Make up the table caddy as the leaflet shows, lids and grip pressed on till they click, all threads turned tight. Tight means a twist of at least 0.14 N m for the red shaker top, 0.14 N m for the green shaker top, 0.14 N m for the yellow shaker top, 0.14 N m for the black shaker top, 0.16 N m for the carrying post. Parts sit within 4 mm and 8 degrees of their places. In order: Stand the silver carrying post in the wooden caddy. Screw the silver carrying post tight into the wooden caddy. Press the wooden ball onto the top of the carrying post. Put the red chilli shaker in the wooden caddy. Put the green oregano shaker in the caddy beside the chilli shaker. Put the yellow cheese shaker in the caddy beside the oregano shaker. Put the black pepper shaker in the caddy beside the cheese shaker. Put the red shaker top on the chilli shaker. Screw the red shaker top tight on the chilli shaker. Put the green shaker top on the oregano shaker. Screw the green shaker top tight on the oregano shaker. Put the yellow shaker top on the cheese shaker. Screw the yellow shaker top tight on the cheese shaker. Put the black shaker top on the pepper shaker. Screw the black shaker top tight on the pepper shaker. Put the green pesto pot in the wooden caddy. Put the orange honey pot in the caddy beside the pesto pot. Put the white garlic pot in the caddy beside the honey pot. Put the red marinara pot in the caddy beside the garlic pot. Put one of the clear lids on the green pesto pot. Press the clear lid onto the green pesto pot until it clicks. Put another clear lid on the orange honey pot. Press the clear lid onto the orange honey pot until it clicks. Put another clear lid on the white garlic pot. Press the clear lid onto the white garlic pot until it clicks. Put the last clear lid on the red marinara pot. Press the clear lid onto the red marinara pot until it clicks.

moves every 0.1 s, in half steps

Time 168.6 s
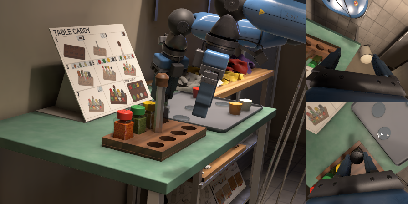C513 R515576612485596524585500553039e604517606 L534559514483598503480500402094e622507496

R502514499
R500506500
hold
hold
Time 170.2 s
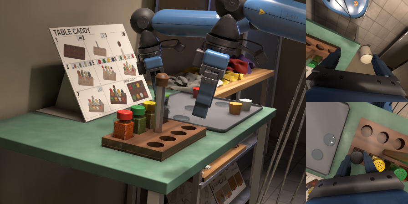C513 R515578612529596499496500400039e577509608 L534559514483598503480500402094e622507496

R500504500500614500500
R500504500500614500500
R500504500500612500500
R500504500500612500500
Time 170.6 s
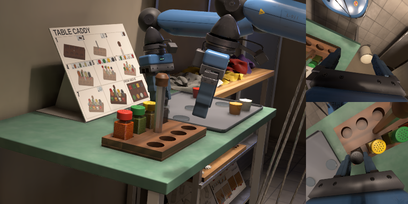C513 R515578612518596477422500438039e582511612 L534559514483598503480500402094e622507496

R500502500500614500500
R500502500500614500500
R500502500500614500500
R500502500500612500500
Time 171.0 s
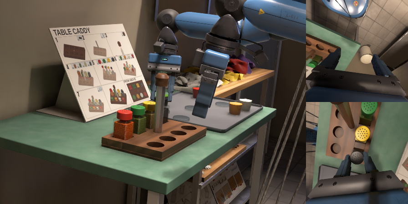C513 R515578612494596472402500520039e594515611 L534559514483598503480500402094e622507496

R500502500500612500500
R500502500502610499500
R500502500500608500500
R500502500500604500500
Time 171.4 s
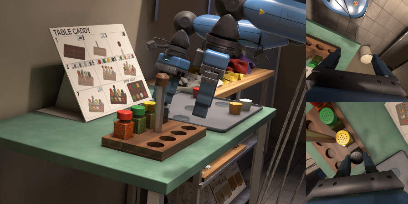C513 R515578612475596485449500586039e607517608 L534559514483598503480500402094e622507496

R500502500500598500510
R500500500500572500508
R500500500500532500500
hold
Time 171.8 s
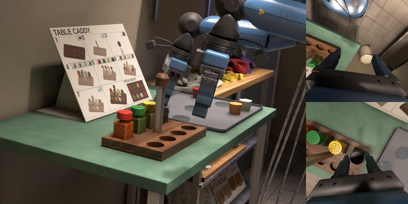C513 R515578612471596497488500599047e612517607 L534559514483598503480500402094e622507496

hold
R500500500500472500500
R500498500500432500500
R500498500500406500500
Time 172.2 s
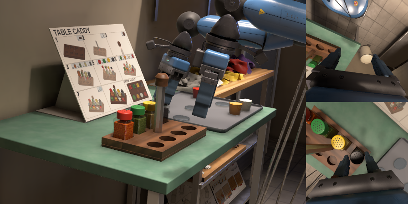C513 R515578612474596488456500590047e610517607 L534559514483598503480500402094e622507496

R500500500499396498500
R500500500499394498500
R498498499500394500500
R499500498500394500500
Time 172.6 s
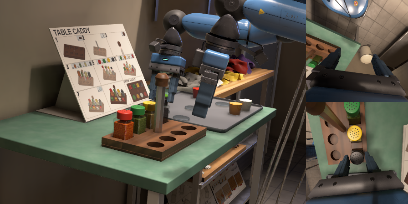C513 R515578612489596474408500539047e600516610 L534559514483598503480500402094e622507496

R502500499500394500500
R502498499500394500500
R500498500500394500500
R500500500500394500500
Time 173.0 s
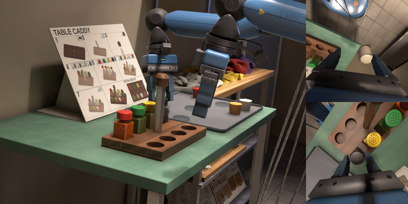C513 R515578612514596475413500451047e587513612 L534559514483598503480500402094e622507496

R500500500500394500500
R500498500500394500500
R501498502500394500500
R500500500500396500500
